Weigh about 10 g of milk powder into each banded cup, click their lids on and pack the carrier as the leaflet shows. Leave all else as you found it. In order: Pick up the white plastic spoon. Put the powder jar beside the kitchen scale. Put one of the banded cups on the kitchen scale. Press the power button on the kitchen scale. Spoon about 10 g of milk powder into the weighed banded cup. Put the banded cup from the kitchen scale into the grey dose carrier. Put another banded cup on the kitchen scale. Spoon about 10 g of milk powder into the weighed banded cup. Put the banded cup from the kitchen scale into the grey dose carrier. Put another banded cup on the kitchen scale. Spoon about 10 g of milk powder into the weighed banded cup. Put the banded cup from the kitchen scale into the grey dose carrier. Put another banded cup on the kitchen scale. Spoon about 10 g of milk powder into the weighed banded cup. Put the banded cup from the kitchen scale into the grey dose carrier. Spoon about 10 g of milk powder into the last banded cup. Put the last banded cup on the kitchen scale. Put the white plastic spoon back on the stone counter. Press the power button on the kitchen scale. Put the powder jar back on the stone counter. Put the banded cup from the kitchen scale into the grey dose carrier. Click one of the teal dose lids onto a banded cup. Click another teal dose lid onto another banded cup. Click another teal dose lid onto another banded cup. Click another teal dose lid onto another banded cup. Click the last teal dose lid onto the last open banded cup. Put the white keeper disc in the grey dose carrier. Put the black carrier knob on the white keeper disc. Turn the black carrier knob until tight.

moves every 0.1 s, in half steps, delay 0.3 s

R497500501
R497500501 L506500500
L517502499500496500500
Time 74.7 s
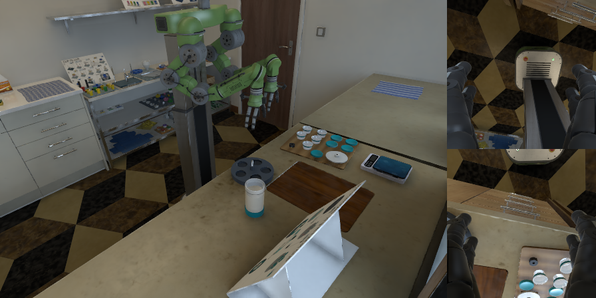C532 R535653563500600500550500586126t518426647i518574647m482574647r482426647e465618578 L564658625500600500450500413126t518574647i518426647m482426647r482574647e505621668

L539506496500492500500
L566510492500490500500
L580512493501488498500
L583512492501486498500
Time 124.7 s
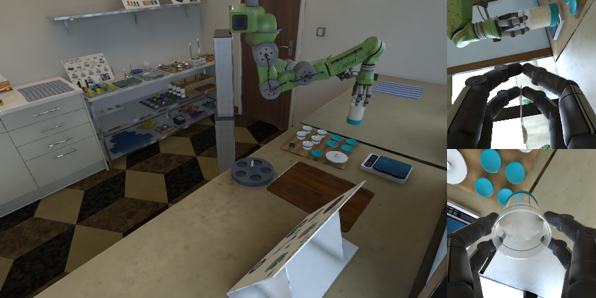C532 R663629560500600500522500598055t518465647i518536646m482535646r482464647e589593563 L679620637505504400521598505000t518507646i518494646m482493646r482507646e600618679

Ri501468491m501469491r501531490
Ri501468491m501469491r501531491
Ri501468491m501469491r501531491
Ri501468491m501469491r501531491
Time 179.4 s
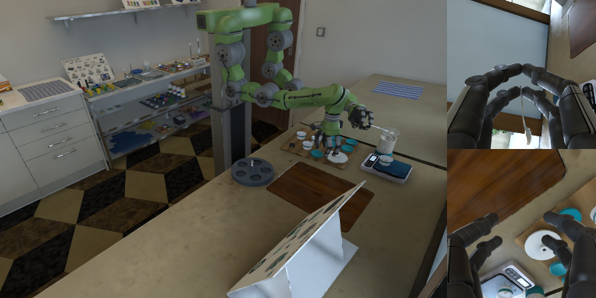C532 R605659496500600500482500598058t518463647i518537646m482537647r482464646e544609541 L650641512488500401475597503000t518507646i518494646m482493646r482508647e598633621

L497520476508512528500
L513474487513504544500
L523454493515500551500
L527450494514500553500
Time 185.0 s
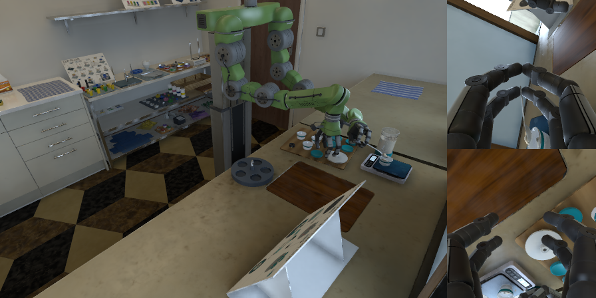C532 R605659495500600500482500598058t518463647i518537646m482537647r482464646e544609542 L647651502474499403455589511000t518507646i518494646m482493646r482508647e607629611

L542454489513500555500
L548460489515500556500
L548466489514500553500
L539474490511500542500
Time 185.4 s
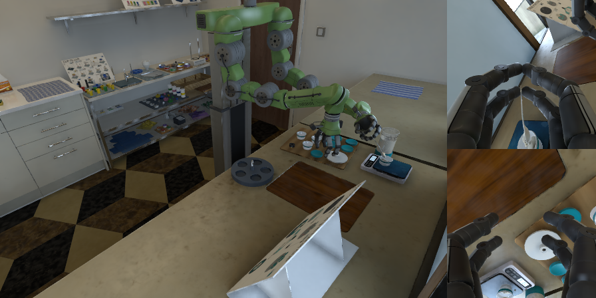C532 R605659496500600499482500598058t518463647i518537646m482537647r482464646e544609541 L655641500474499404424562520000t518507646i518494646m482493646r482508647e613621608

L529480495509500530500
L519478506506498519500
L513468519
L515446537
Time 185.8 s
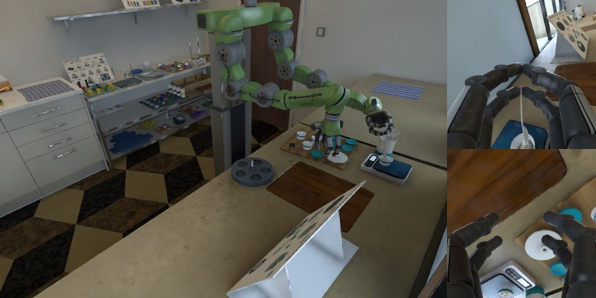C532 R605659496500600500482500598058t518463647i518537646m482537647r482464646e544609542 L664636497473499404408532525000t518507646i518494646m482493646r482508647e622613603

L521428551500500500500
L530424561499502502500
L539430566499502502500
L545450574501500503500
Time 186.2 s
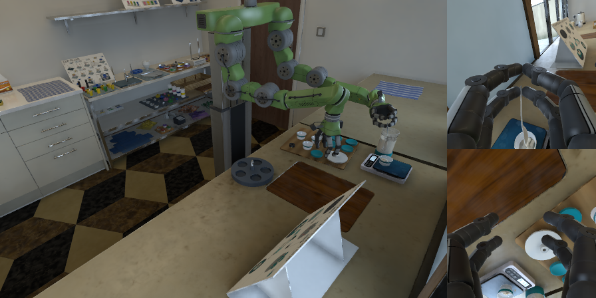C532 R605659496500600500482500598058t518463647i518537646m482537647r482464646e544609542 L668625504475500403407528524000t518507646i518494646m482493646r482508647e621611608

L544470578
L532486563
L518496542
L506500521499502502500
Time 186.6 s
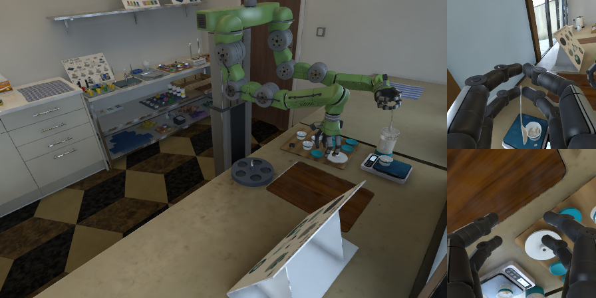C532 R605659496500600500482500598058t518463647i518537646m482537647r482464646e544609541 L678614520475500403407526525000t518507646i518494646m482493646r482508647e625607615

hold
hold
hold
hold
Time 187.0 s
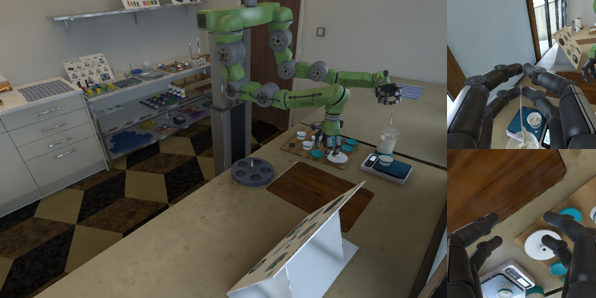C532 R605659496500600500482500598058t518463647i518537646m482537647r482464646e544609542 L681614526474499403407525525000t518507646i518494646m482493646r482508647e626607617

L496498499501492498500
L494498494503484499500
L490498492503476499500
L488496492501470498500
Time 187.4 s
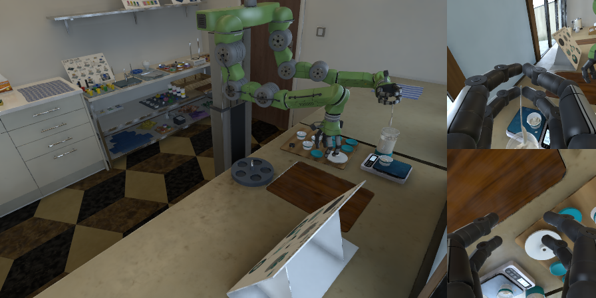C532 R605659496500600500482500598058t518463647i518537646m482537647r482464646e544609542 L681614525476500403406526523000t518507646i518494646m482493646r482508647e625608617

L490498492499472497500
L494496498496480499500
L496498499498490499500
hold
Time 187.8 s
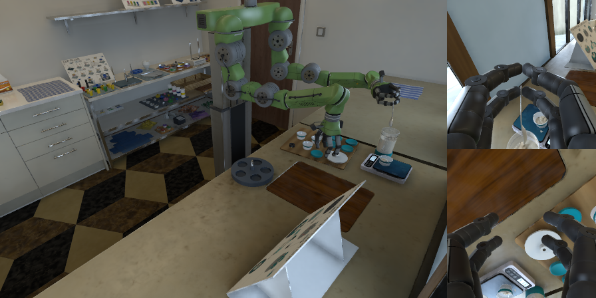C532 R605659496500600500482500598058t518463647i518537646m482537647r482464646e544609541 L680614523495501400404526505000t518507646i518494646m482493646r482508647e614611620

hold
hold
hold
hold
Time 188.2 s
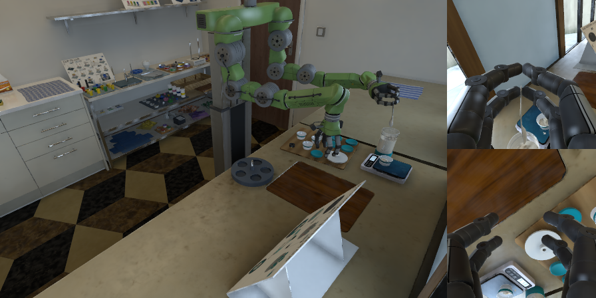C532 R605659496500600500482500598058t518463647i518537646m482537647r482464646e544609541 L680614523500500400404527501000t518507646i518494646m482493646r482508647e611612621

L497514503499500502500
L497534503499500504500
L497556503498500506500
L496572501
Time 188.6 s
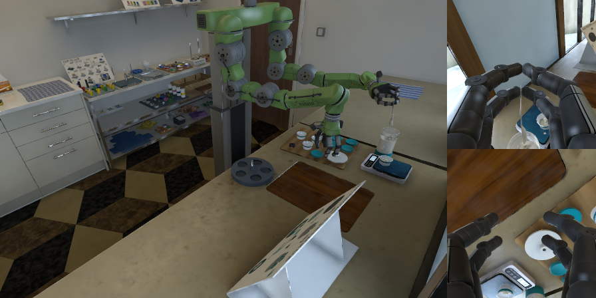C532 R605659496500600500482500598058t518463647i518537646m482537647r482464646e544609541 L680615523500500400403526501000t518507646i518494646m482493646r482508647e611612621

L496580501499500502500
L496578501
L496558501501500490500
L493534502501500477500
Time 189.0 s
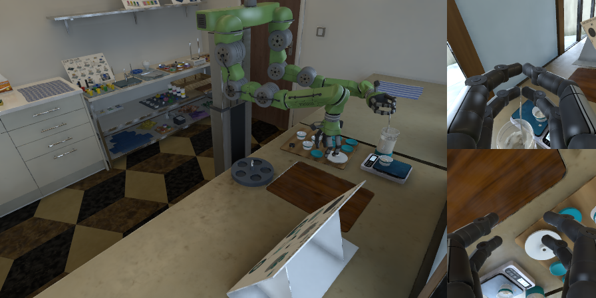C532 R605659496500600500482500598058t518463647i518537646m482537647r482464646e544609541 L680630523499499400403523500000t518507646i518494646m482493646r482508647e612617621

L489520501501500466500
L485514501501498460500
L480514502500498456500
L478512501500500456500
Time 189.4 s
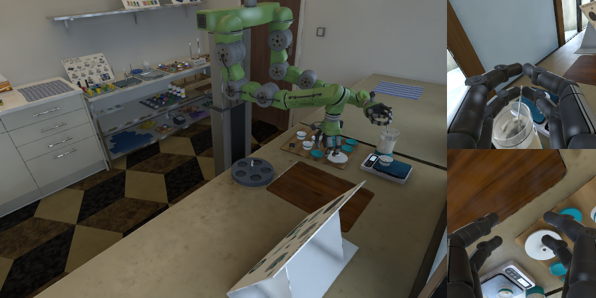C532 R605659496500600500482500598058t518463647i518537646m482537647r482464646e544609541 L679639523499499400407538501000t518507646i518494646m482493646r482508647e613621620

L470508501500500456500
L462502500501500454500
L456502500501500452500
L456504500501500448500
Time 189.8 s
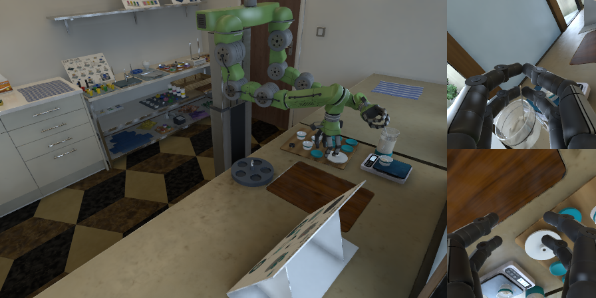C532 R605659496500600500482500598058t518463647i518537646m482537647r482464646e544609541 L675642524500500400425566500000t518507646i518494646m482493646r482508647e608625622

L458498501499502447500
L458490499500502449500
L455476489499504460500
L451468477499508472500
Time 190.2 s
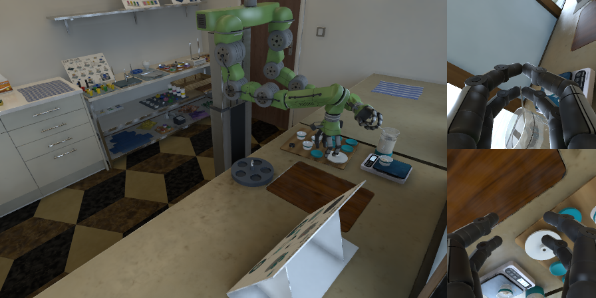C532 R605659496500600500482500598058t518463647i518537646m482537647r482464646e544609541 L666643523500500400455589500000t518507646i518494646m482493646r482508647e600629625

L446480459500514487500
L442502445501518498500
L451532444501520504500
L464558450500520506500
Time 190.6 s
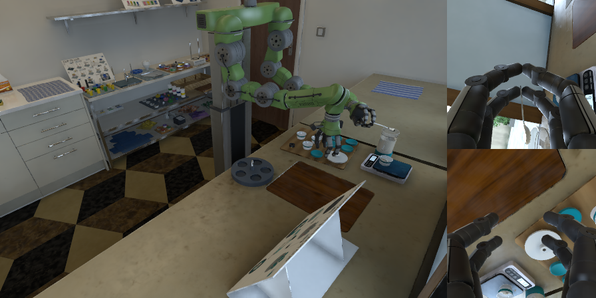C532 R605659496500600500482500598058t518463647i518537646m482537647r482464646e544609541 L655638518494500400476597502000t518507646i518494646m482493646r482508647e596629625

L475570454500520506500
L480566458501518509500
L495526471506512525500
L511482487511506542500
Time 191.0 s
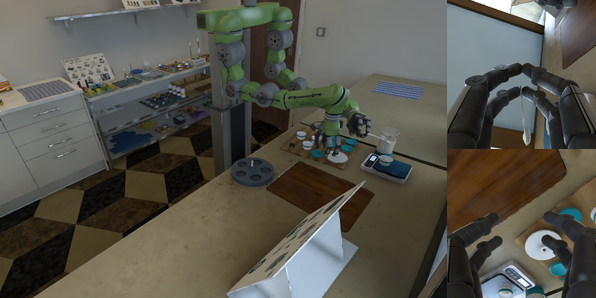C532 R605659496500600499482500598058t518463647i518537646m482537647r482464646e544609541 L647649507479499402473596505000t518507646i518494646m482493646r482508647e602630616

L521456494515502551500
L527450494516500554500
L534450492515500556500
L541454491515500556500
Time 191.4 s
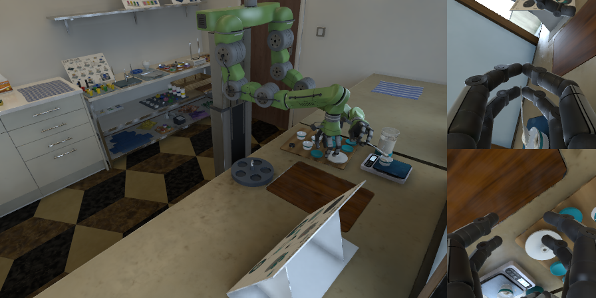C532 R605659496500600500482500598058t518463647i518537646m482537647r482464646e544609542 L648649502474499404448584513000t518507646i518494646m482493646r482508647e609626611

Re503498497 L549460487515500556500e541470478
L551466487516500554500
L541474491513500544500
L531478496508498532500
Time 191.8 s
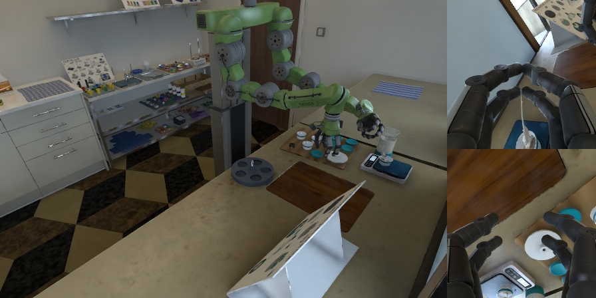C532 R605659496500600500482500598058t518463647i518537646m482537647r482464646e544609541 L657640500474499404418554522000t518507646i518494646m482493646r482508647e616618607

L519478506504496518500
L511466516503494505500
L511446529500488500500
L518426542500484500500
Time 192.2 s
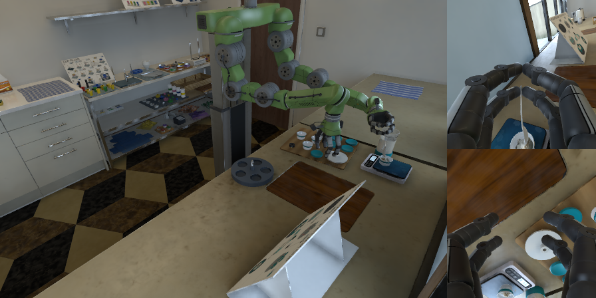C532 R605659496500600500482500598058t518463647i518537646m482537647r482464646e544609542 L665635498475499403407529524000t518507646i518494646m482493646r482508647e622613604

L526420555500482500500
L534428562499482502500
L540450570499482504500
L540472575499482504500
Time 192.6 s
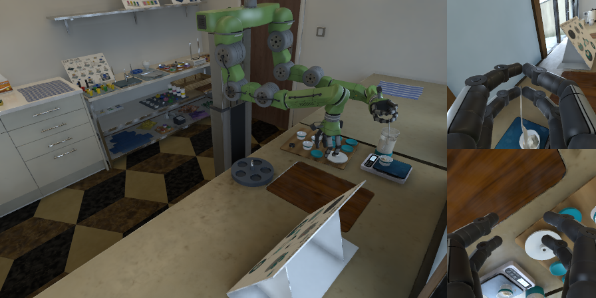C532 R605659496500600500482500598058t518463647i518537646m482537647r482464646e544609542 L670621507485500401405529514000t518507646i518494646m482493646r482508647e616611612

L530488561499486502500
L518496540499492502500
L507500517
L501500504
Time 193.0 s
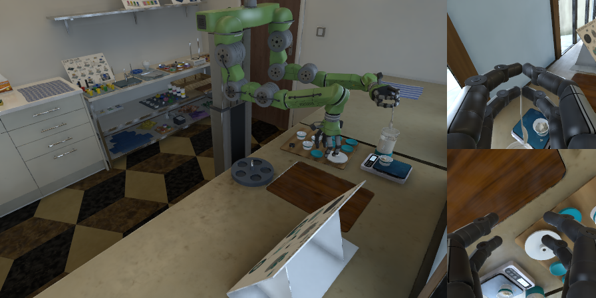C532 R605659496500600500482500598058t518463647i518537646m482537647r482464646e544609541 L679614521498500400404526502000t518507646i518494646m482493646r482508647e612610620

hold
hold
hold
R491494489500502500500
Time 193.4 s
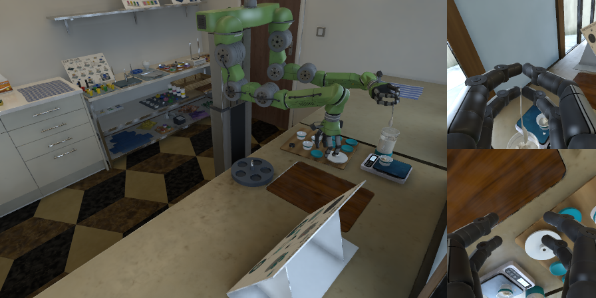C532 R605659496500600500482500598058t518463647i518537646m482537647r482464646e544609541 L681614523499500400403526500000t518507646i518494646m482493646r482508647e612610621

R482490473500506500500
R468484449500510500500
R458478429501514498500
R452474417501516498500
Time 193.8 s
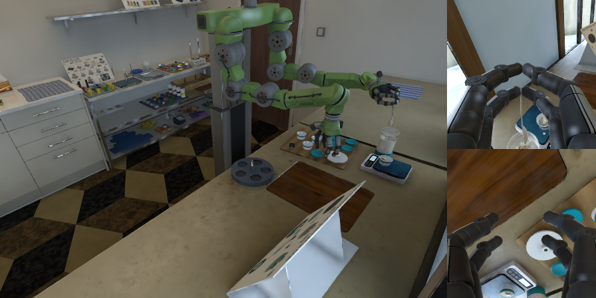C532 R603658493500600500484500599058t518463647i518537646m482537647r482464646e543608540 L681614524499500400403526500000t518507646i518494646m482493646r482508647e612610621

R451474414500518500500
R449474413500518500500
R449472413500518500500
R451472414497518501500
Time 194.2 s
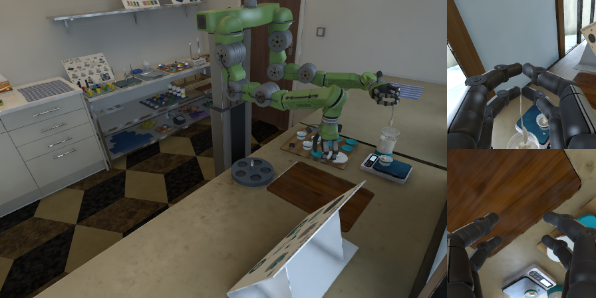C532 R594653476500600501496499600058t518463647i518537646m482537647r482464646e541604531 L680614523499500400403526501000t518507646i518494646m482493646r482508647e612610621

R451472414497518501500
R451472414498518499500
R451472414498518499500
R451474418498518499500
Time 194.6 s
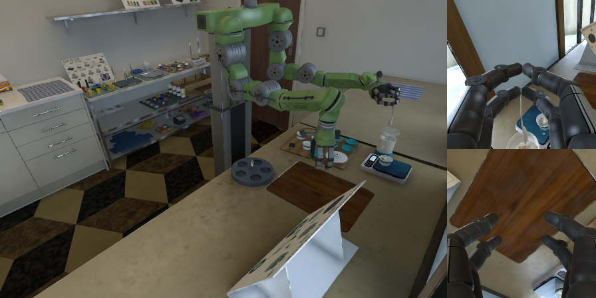C532 R583648457500600501509499600058t518463647i518537646m482537647r482464646e540598519 L680614523499500400403526501000t518507646i518494646m482493646r482508647e612611621

R456474424498516499500
R466480442498512499500
R478486465498508499500
R490494486
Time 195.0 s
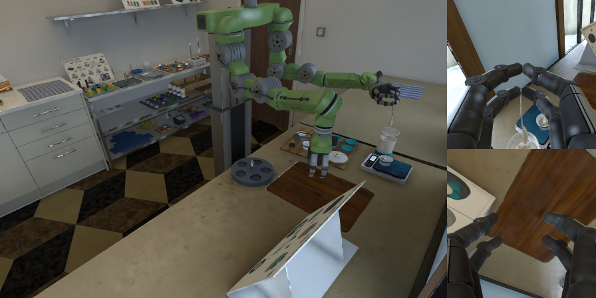C532 R573642438500600501522499598058t518463647i518537646m482537647r482464646e537589506 L680614523499500400403526501000t518507646i518494646m482493646r482508647e611611621

hold
hold
hold
hold
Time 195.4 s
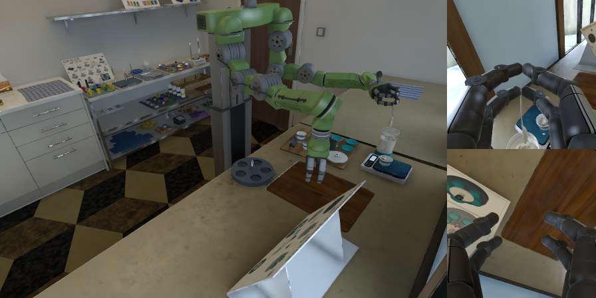C532 R570641433500600501526499597058t518463647i518537646m482537647r482464646e536585502 L680614523499500400403526501000t518507646i518494646m482493646r482508647e611611621

hold
R499498504
R500498506
hold
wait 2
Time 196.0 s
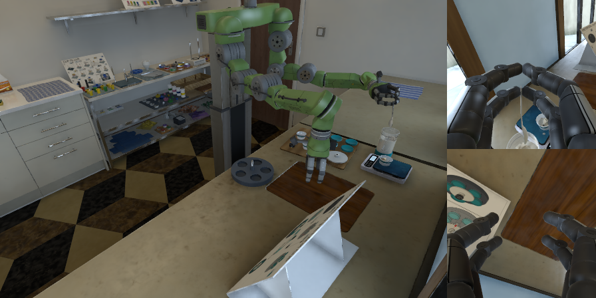C532 R571641433500600501525499597058t518463647i518537646m482537647r482464646e537586503 L680614523499500400403526501000t518507646i518494646m482493646r482508647e612611621

B501502504
B503509515
B505519530
B507528545
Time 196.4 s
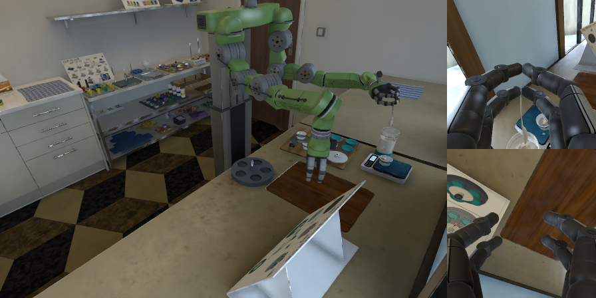C532 R571641433500600500525500597058t518463647i518537646m482537647r482464646e537586503 L680614523499500400403526500000t518507646i518494646m482493646r482508647e612611622

B509535558
B511541566
B511543569
B510543569
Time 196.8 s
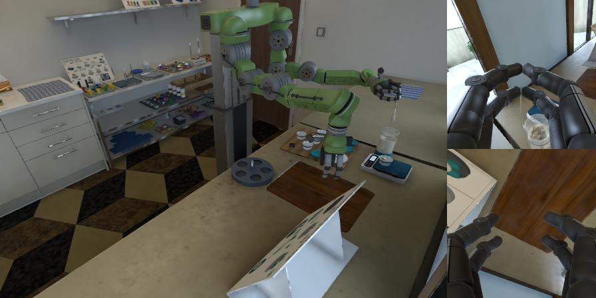C532 R598641443501600501515499599058t518463647i518537646m482537647r482464646e562586511 L697614544510500401404526490000t518507646i518494646m482493646r482508647e621611638

B509539564
B508533555
B507526544
R491500495 B505518529
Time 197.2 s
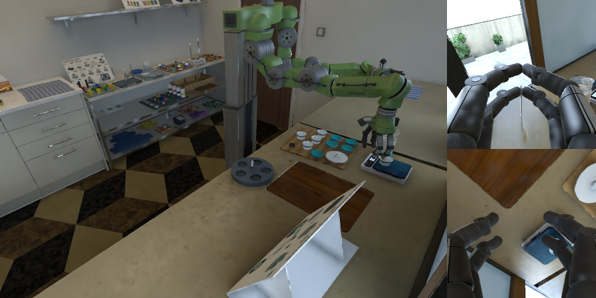C532 R650641473500600500494499600058t518463647i518537646m482537647r482464646e599586531 L727615593530500405408525471000t518507646i518494646m482493646r482508647e631611667

B502508513
hold
hold
hold
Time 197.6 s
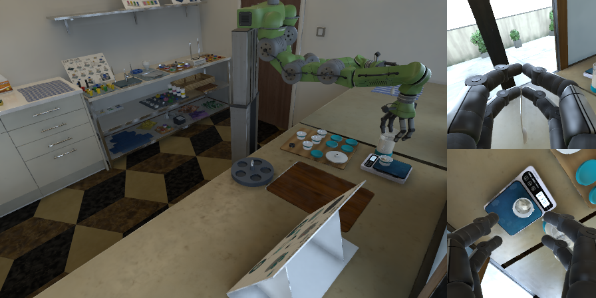C532 R675640495500600500483500599058t518463647i518537646m482537647r482464646e615586542 L737614622541499409412525460000t518507646i518494646m482493646r482508647e633610681

hold
hold
hold
hold
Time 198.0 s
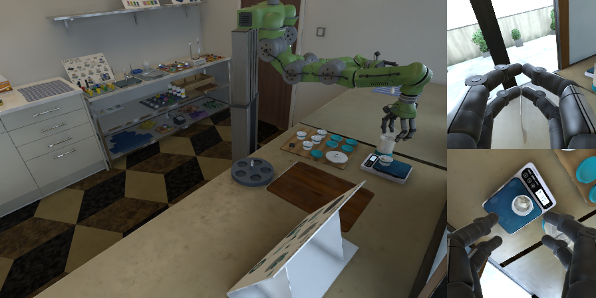C532 R674641493500600501483499599058t518463647i518537646m482537647r482464646e614586542 L736614620541500409412526460000t518507646i518494646m482493646r482508647e633610681

hold
hold
hold
hold
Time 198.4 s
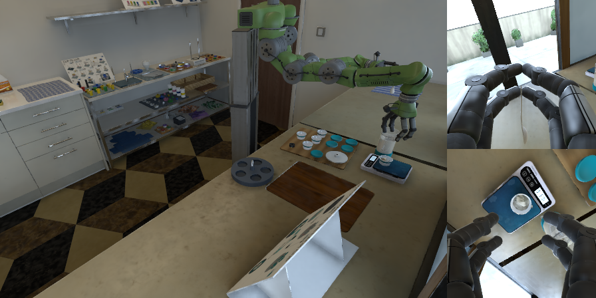C532 R675641494500600500483500599058t518463647i518537646m482537647r482464646e615586542 L737614621541500409412526460000t518507646i518494646m482493646r482508647e633611681

hold
hold
R499506504e503506499 L499506502e504508499
R497520503e503522499 L497522501e504522499
